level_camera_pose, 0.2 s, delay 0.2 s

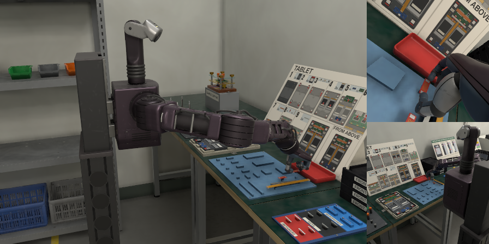R 386 540 1171, -3 99 10, 95 0 31, 15, tips 14 20 91, 14 58 92, 5 37 59, -8 34 52, -18 34 47. Base. Camera 565, -1 28 96, 100 2 0
R597635543497599510595500531015t500500500i500500500m500500500r500500500l500500500 B500500500

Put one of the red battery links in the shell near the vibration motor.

R589632561497599510595500531012t500503499i500497499
